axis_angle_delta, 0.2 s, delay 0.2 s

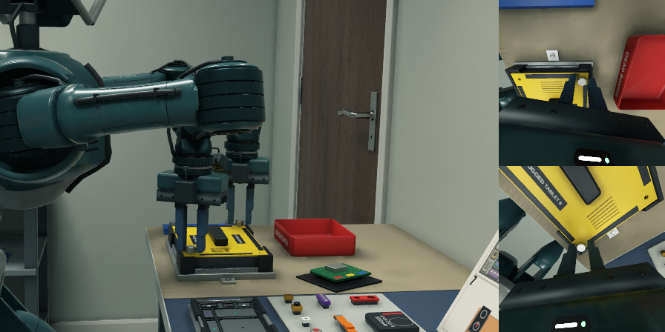R 301 -95 59, 0 0 -100, 90 -44 0, 23. L 419 107 60, 0 0 -100, 97 -24 0, 23. Base. Camera 160 -1318 371, 19 97 -14, 98 -19 3

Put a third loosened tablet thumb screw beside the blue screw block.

right position: 0.0 0.0 0.0; rotation: 0.00 -0.01 -1.00 55.1
left position: 0.1 0.0 0.0; rotation: 0.00 0.00 -1.00 55.3; gripper: 2.4
base: 0.0 0.0 0.0
